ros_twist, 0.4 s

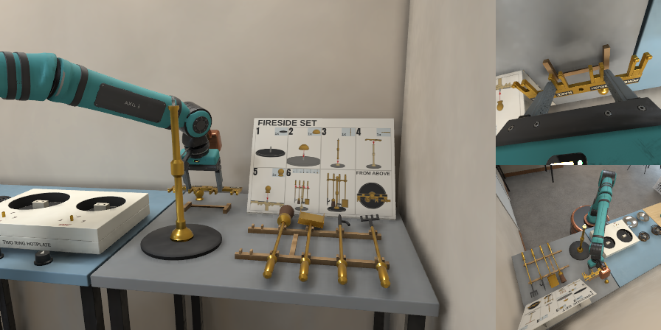R 818 -398 78, 34 3 -94, -10 99 0, 86. Base. Camera -295 -881 425, 93 29 -23, 29 -96 -2

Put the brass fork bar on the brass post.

twist: {linear: {x: -0.060, y: -0.008, z: 0.145}, angular: {x: -0.09, y: 0.18, z: -0.01}}
gripper: {position: 0.076}
cmd_vel: {linear: {x: 0.000, y: 0.000}, angular: {z: 0.000}}
